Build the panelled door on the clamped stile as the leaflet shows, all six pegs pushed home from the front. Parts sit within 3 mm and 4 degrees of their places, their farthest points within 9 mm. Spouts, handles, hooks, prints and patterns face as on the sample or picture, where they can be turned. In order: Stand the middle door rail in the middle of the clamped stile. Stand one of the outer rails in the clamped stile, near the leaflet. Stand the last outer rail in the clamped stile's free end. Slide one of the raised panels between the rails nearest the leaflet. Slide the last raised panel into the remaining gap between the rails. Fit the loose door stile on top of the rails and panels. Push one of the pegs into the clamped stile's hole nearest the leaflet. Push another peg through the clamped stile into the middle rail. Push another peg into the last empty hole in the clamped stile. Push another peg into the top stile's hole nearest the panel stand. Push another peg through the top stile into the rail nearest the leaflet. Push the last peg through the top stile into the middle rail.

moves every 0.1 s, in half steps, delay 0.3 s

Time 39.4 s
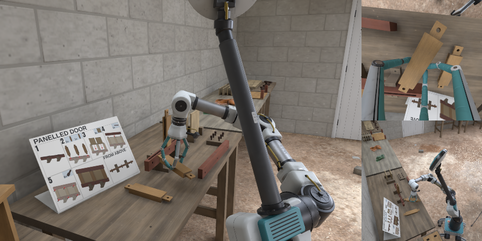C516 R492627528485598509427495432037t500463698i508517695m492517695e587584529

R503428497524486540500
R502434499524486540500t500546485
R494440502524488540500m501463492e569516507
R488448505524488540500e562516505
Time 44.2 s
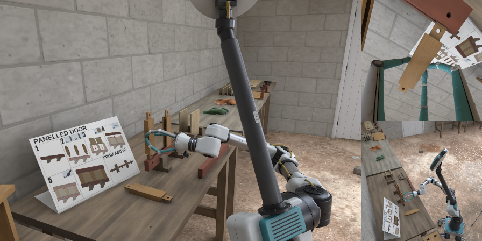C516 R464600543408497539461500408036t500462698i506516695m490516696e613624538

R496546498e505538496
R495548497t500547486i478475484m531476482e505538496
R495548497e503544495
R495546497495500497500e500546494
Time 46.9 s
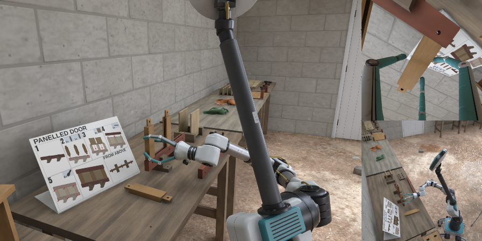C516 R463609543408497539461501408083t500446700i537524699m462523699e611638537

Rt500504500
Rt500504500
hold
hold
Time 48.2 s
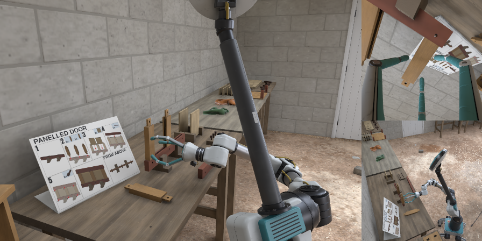C516 R474610539408500540460501408083t500452700i541523700m459524700e622635537

R493498456479500454500
R493496456479500454500
R492498457478500456500
R490500458478500456500e431432496
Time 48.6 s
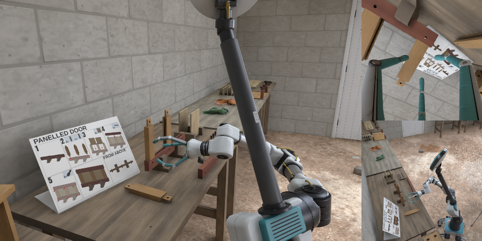C516 R477611532410521539460499408083t500452700i541524700m458524700e618625538

R489502459479502454500
R486506459479502454500
R483510459479502454500
R482514460481502456500
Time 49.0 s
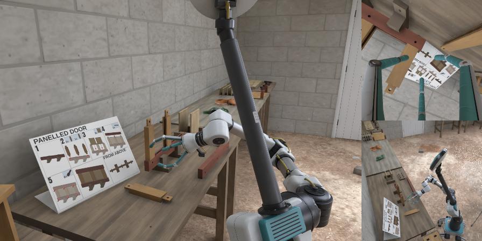C516 R476613525420550535459498409083t500452700i541524700m458524700e603610538

R479518463481502456500
R477520464481502456500
R474524464479502454500
R473528465481502456500
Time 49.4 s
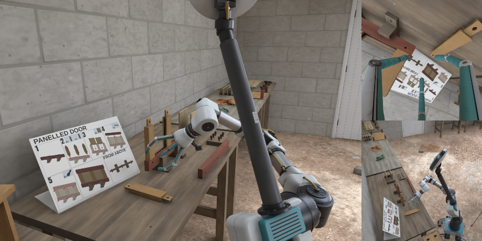C516 R475616519434569529458498409083t500452700i541524700m458524700e593603536

R470532465481502456500
R467538468481502456500e415478460
R464540468481502456500e414470452
R464542468481502456500e417468447
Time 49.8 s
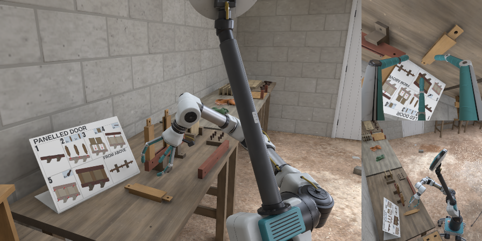C516 R472622513456588519456498410083t500452700i541524700m458524700e574597530

R464542470483502459500e418474444
R469540474484502463500e427478446
R473534478487502469500e436482450
R480524483490502477500e451486458
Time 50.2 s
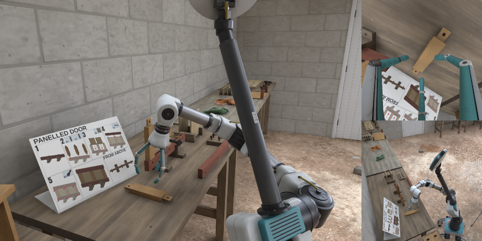C516 R468630507480598509455499411083t500452700i541524700m458524700e560591522

R487516488494502484500e463492469
R492508491e477498483
Re489504494
hold
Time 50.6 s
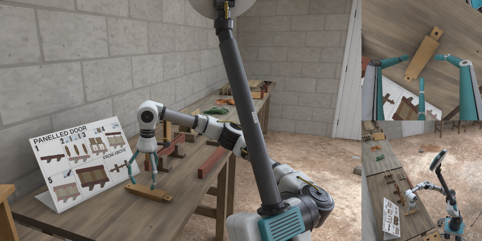C516 R465635504496600502454500411083t500452700i541524700m458524700e552589516

R499498498500500500500
hold
hold
hold
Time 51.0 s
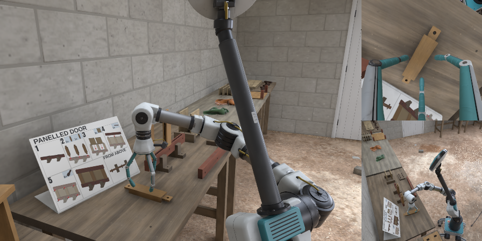C516 R464636503500600500453500412083t500452700i541524700m458524700e550588513

hold
R500510497
R499524496
R499542498
R499552498
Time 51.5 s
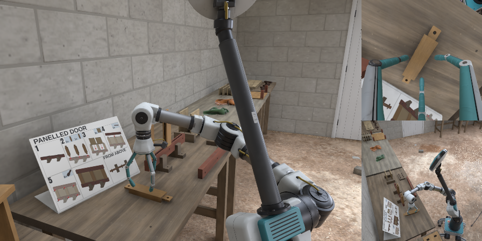C516 R464636503500600500453500412083t500452700i541524700m458524700e549588513

R500548497
R500538497
R499524496
hold
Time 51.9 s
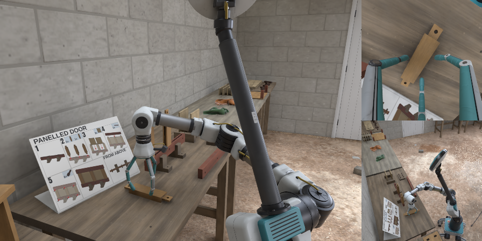C516 R464642503500600500453500412083t500452700i541524700m458524700e550591515

hold
Rt500503500i497499500m502498500
R500498497t500508500i493496500m507496500
Rt500512500i490494500m510494500
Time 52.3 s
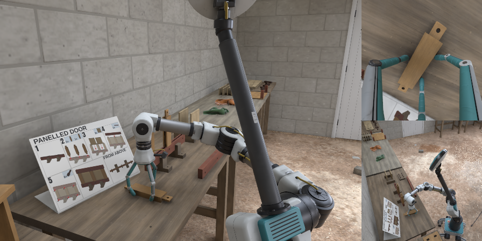C516 R464647503500600500453500412083t500452700i541524700m458524700e550594516

Rt500512500i490494500m511494500
Rt500499500i489494500m511494500
Rt500501499i495496499m501498499
Rt500517496i485489495m515489495
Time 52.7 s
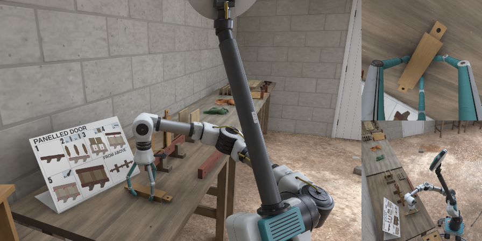C516 R464647503500600500453500412069t500459700i535520700m465520700e550594516

Rt500536490i472481489m530480488
Rt500545486i460473482m542472481
Rt500541487i464473482m536472482
Rt500543487i474470485m525470486
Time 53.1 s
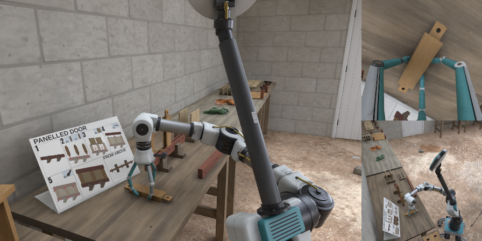C516 R464647503500600500453500412057t500460699i527518699m472518699e550594516

Rt500544487i485469489m515469489
Ri486468489m514468489
Rt500544486i487468489m513467489
Ri488467489m512467489
R500490497i490467489m511466489
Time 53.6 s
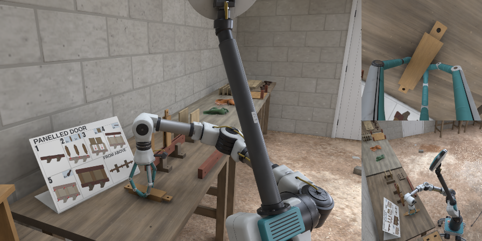C516 R464647503500600500453500412036t500463698i505517694m494517694e550594516

R500476497t500545486i491466490m509466490
R502454499500498500500
R507434502501494502500i493466491m507465491
R513424510507484505500
R523426520511474509500i495465491m506464491
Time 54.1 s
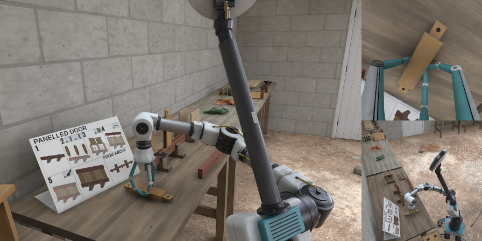C516 R464645503500600500454500411035t500462698i506516694m494516695e550592516

R532432528513464512500m504464490
R537438534515460514500i496464491
R538442535516456515500
R538442535516456515500
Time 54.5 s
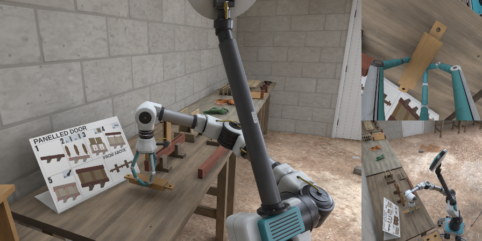C516 R466635506496600504462502408036t500462698i506516695m494516695e552588515

R540444537516456515500
R540444537516456515500
R540444537517456514500
R538444538519456516500
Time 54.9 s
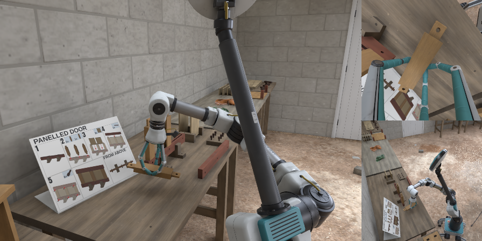C516 R471625512486599510485508401036t500462698i507516695m494516695e563583520

R538446538519456516500
R538448541519456516500
R537452542520456514500t500546485m503463490
R535458547523458512500
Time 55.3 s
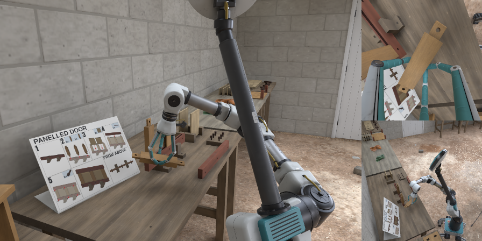C516 R477617519475596514508517402036t500462698i507516695m494516695e574582524

R533464548528458511500
R530470550529460509500
R530472553532462509500
R529474555532462509500
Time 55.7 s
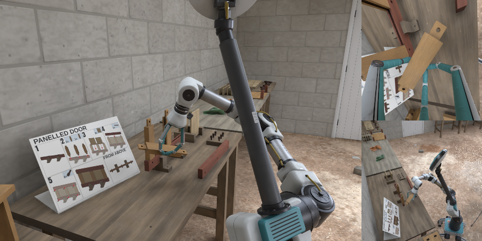C516 R482609527463591518530530409036t500462698i507516695m494516695e586582528

R529474555532462509500
R527474556532462509500
R527476556532462509500
R528476557532464509500
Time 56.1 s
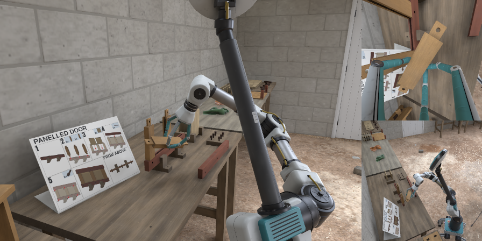C516 R487604537453585524548548427036t500462698i507516695m494516695e598585531

R530476556532464509500
R528478557532464509500m502463491e563534509
R527480559533464508500
R525482560536466508500
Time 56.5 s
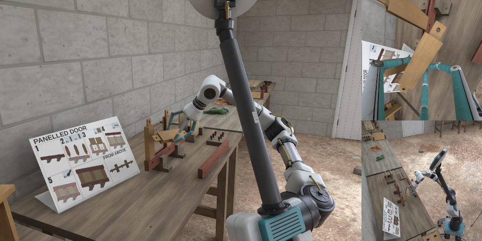C516 R491601546444578527558561445036t500462698i507516695m494516695e606589533

R522484560539468506500
R522488563542472506500
R519490562544474505500
R521492564544474505500
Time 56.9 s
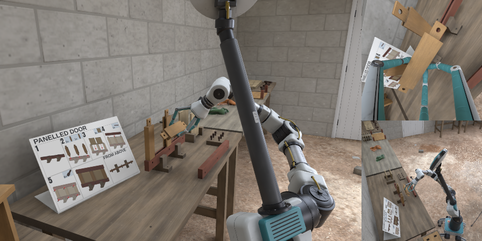C516 R495597556435570529563571470036t500462698i507516695m494516695e615593534

R521492564544474505500
R521494564544474505500
R521494564544476505500
R519494565542476506500
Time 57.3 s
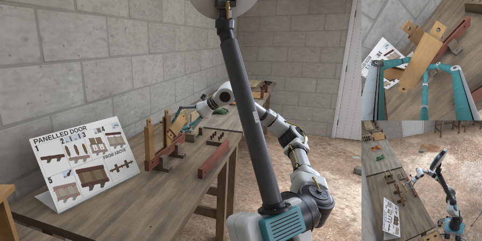C516 R498596567428561534564577498036t500462698i507516695m494516695e623599534

R519494565545476506500
R519494568545476506500
R516496568546476505500
R513498570545480503500
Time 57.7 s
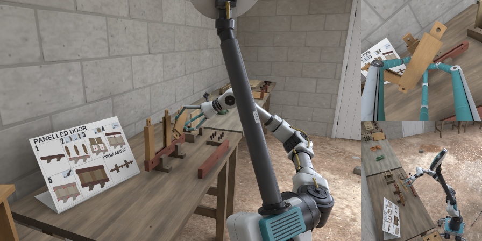C516 R501594578422550537561576525036t500462698i506516695m494516695e629606534

R508500570547482502500
R503502574548486504500
R500504574549488502500
R497508576549490502500
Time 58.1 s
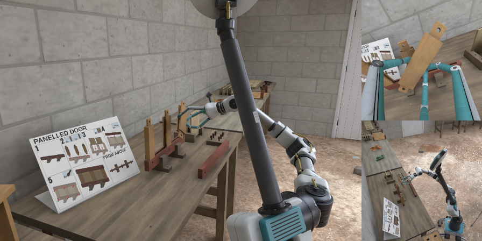C516 R503594592416538538553565554036t500462698i506516695m494516695e633614534

R494508576549490502500
R493508577551492504500
R493508577551492504500
R494508579551492504500t500547484m501464492
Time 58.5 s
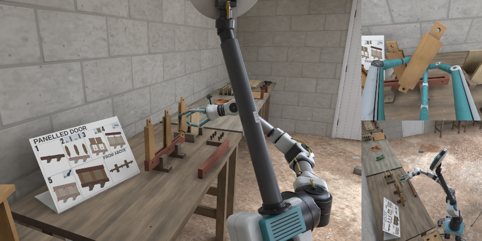C516 R503594603413528541549551571036t500462698i506516695m494516695e632619535

R494508576549492502500
R494510576549492502500
R495508571547494502500
R495508562541494502500
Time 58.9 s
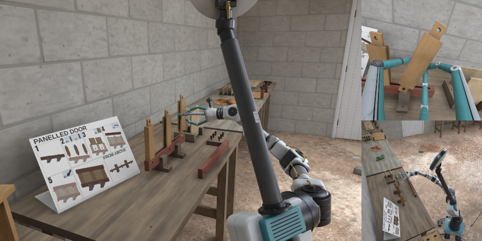C516 R502595618410513541544527586036t500462698i506516695m493516696e625630536

R495506549534496503500
R496502535525498502500
R497502521517498501500
hold
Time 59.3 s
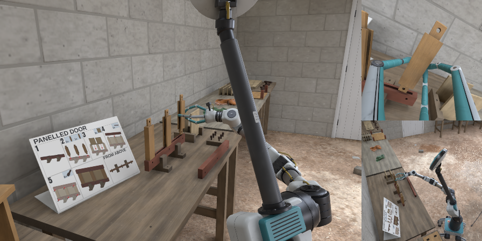C516 R501596628408504540540509591036t500462698i506516695m493516696e618635537

hold
hold
hold
hold
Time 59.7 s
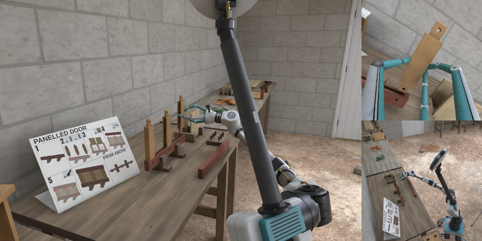C516 R501597632408500539539500592036t500462698i506516695m493516696e611638537

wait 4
R500492494
hold
hold
R499494496
R499494496
hold
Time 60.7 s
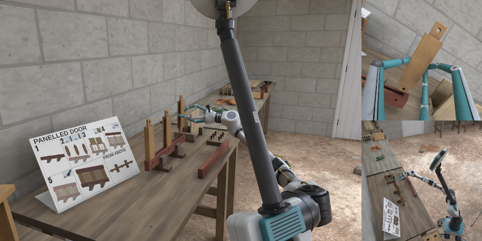C516 R501596632408500539539500592036t500462698i506516695m493516696e612638537

hold
R499500493499500498500
R498504489497502497500
R500508487
R501510492
R500514494499500498500
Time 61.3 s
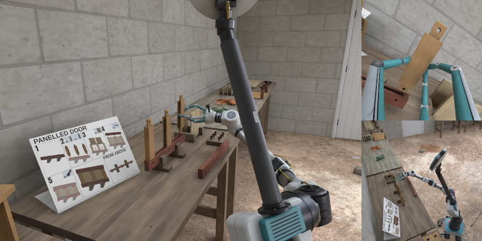C516 R501596632408500539539500592036t500462698i506516695m493516696e612638537

R499518496
R497520497
R499522498
R497530500500500497500
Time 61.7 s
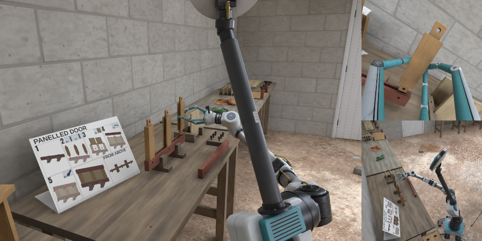C516 R501599631408502540540501592036t500462698i506516695m493516696e613638537

R496538501499500496500
R494546502
R494552505
R497554505
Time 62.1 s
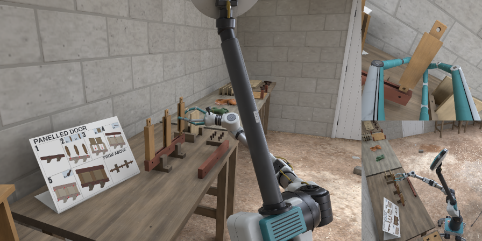C516 R501600631408501540540501592036t500462698i508516696m494516695e613640537

R500552506i492466490m497465493
R498550504500500494500
R498550504
R497550505
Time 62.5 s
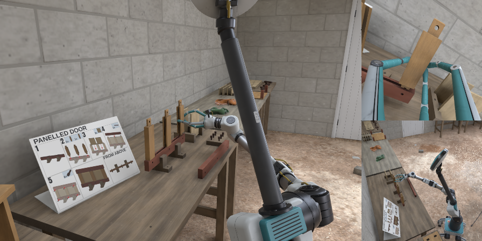C516 R501605631408501539539502592035t500461698i510514696m496515695e613643536

R497548505500500494500
R497546505t500546487i472475483m522474484
hold
hold
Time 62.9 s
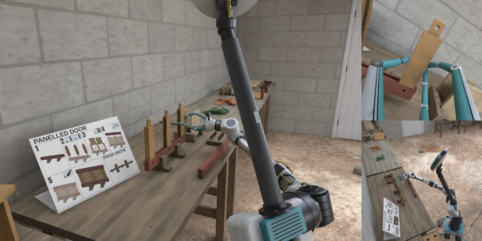C516 R501608631408501539539503592035t500461698i510514696m497515695e613645536

hold
hold
hold
hold
R497522503500500494500
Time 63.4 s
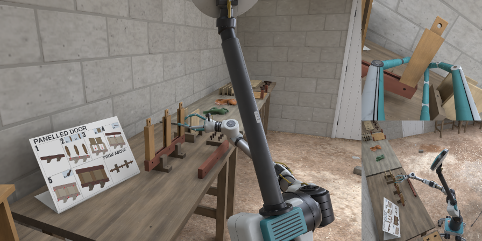C516 R501610631408501539539503592035t500462698i509516696m502516693e613646535

R497512500500500497500t500535491i478481488m513480490
R499504498t500512498i493493497m504493497
R500498497502500499500t500499500i501500500m499500500
R500496497t500499500i501500500m499500500
Rt500499500i501500500m498500500
Rt500499500i501501500m498501500
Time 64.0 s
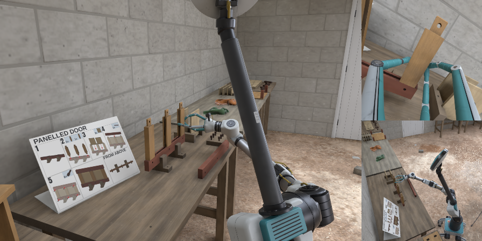C516 R501610631408501539539504592036t500461698i510516696m502516693e613646536

R500494494t500496500i507503501m491502501
Rt500489501i523507502m473505504
Rt500486501i524506503m467507505
Rt500493501i518504502m474505504
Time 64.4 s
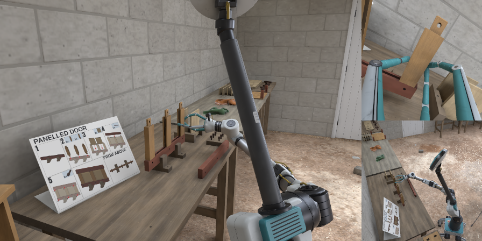C516 R501610632408502538538503592041t500457698i512517696m499517694e613645536

Rt500500501i508501501m487502501
Rt500504500m495500500
Rt500504500m497499500
R503498495t500504500
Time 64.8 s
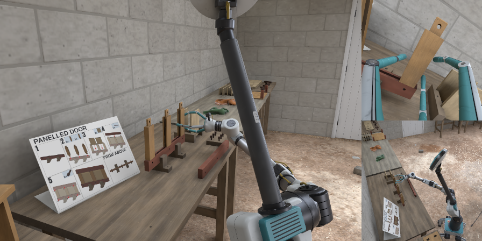C516 R501609631408502539539503592082t500445699i537524699m464524699e614645536

R511498488t500504500
R524498479t500504500i496497500m505497500
R540498473t500509500i491494500m510494500
R552498471t500512500i490493500m510494500
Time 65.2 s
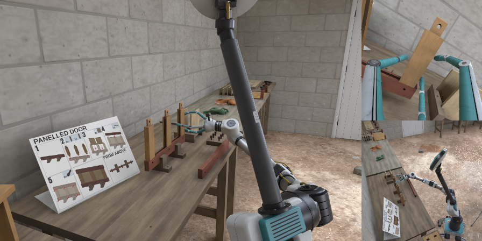C516 R501609631408502539539503592082t500449700i539523699m461523699e614645536

R555496471t500512500i491494500m509494500e556512489
R550496475t500510500i496497500m504498500
R538498480i497499500m503499500
R527498485t500503499i495498499m504497499
